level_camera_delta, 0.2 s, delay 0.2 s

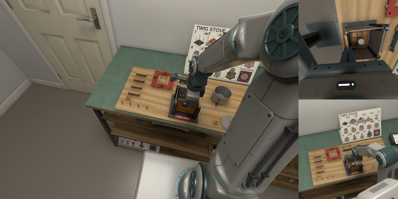R 181 567 385, 0 100 0, 24 0 97, 2. Camera 710, 0 81 58, 100 0 0

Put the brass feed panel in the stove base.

R500535499500500500501
